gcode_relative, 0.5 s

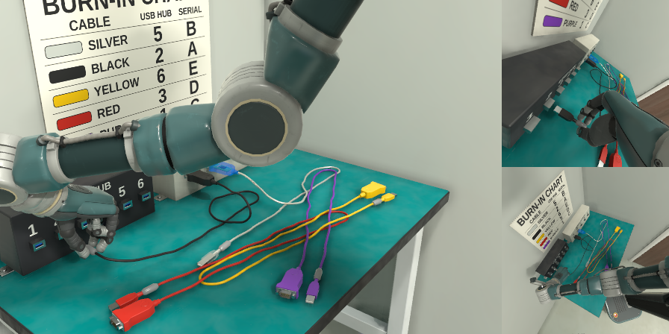R 475 -358 58, 0 -13 -99, -65 -75 10, 8, tips 15 34 125, 25 57 125, 6 58 125, -10 43 56, -22 42 51. Base. Camera 260 335 486, -5 -92 -40, -100 5 0

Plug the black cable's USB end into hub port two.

G91 G1 X2.8 Y-3.5 Z-0.6 A0.5 B0.0 C0.0 S0.0
M100 (base) -0.3 0.2 0.0
